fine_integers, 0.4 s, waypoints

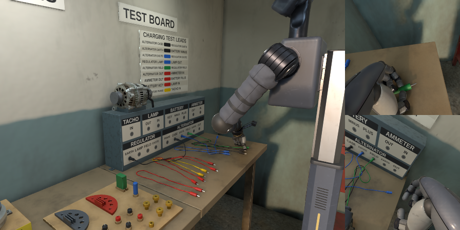R 396 -331 238, 0 21 -98, 100 0 0, 9, tips 17 30 106, 18 64 108, 7 43 74, -10 40 66, -21 39 59. L 306 -210 -5, -29 -14 -95, -43 90 0, 0, tips 18 -36 105, 19 -57 107, 7 -44 72, -10 -40 64, -22 -40 57. Base. Camera -129 1115 496, 59 -78 -21, -80 -60 0
39588,-33059,23845,-21140,-21067,-2212,867,1709,3002,10646,1782,6425,10805,666,4313,7402,-965,3987,6618,-2148,3946,5927,30582,-21022,-515,6283,-27481,1014,0,1772,-3550,10489,1893,-5690,10653,668,-4404,7216,-1021,-4042,6383,-2166,-3953,5726,0,0,0

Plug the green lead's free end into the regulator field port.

39585,-33060,23857,-21153,-21060,-2192,862,1697,3065,10590,1756,6439,10776,666,4316,7415,-967,3999,6592,-2132,3946,5931,30584,-21042,-492,6281,-27476,1025,0,1876,-4687,9976,2092,-4495,10144,672,-4410,6738,-1016,-4039,5951,-2086,-4057,5370,3,0,1
